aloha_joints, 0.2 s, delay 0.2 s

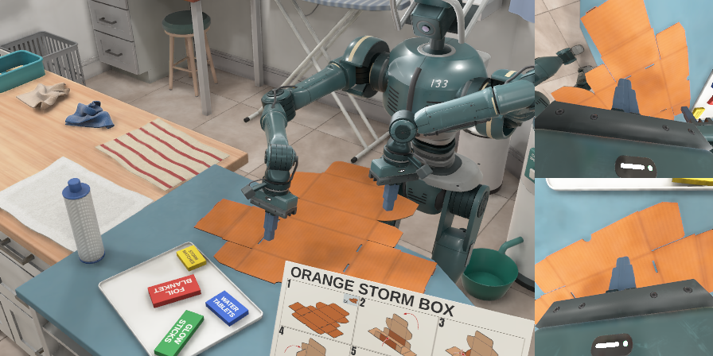R joints 83 17 -79 61 -110 84 -136, 634 -107 80, 25 0 -97, 0 -100 0, 0. L joints 131 29 -127 108 -65 63 -54, 448 117 162, 13 -3 -99, 87 -47 13, 0. Torso joints 476. Base. Camera 1574 720 1086, -63 -55 -55, -64 77 -4
[2.289, 0.498, -2.216, 1.882, -1.131, 1.101, -0.950, 0.00, 1.452, 0.293, -1.385, 1.068, -1.916, 1.460, -2.379, 0.00, 0.476, 0.000, 0.000, 0.000]

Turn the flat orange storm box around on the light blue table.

[2.111, 0.510, -2.232, 1.975, -1.435, 0.999, -0.429, 0.00, 1.411, 0.163, -1.404, 0.837, -1.937, 1.364, -2.464, 0.00, 0.475, 0.000, 0.000, 0.000]
